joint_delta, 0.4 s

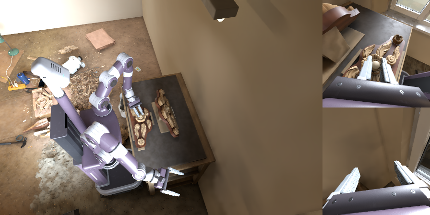R joints 48 -19 38 115 -51 -27 -135, 413 -465 1197, 82 -39 -41, -47 -87 -11, 94. L joints 35 44 15 134 86 50 -18, 315 158 917, 27 -74 -62, -94 -34 -1, 25. Torso joints 737. Base. Camera 252 -675 2302, 15 52 -84, 97 -25 1

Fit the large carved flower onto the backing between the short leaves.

L501529514475509497477475 B500500500
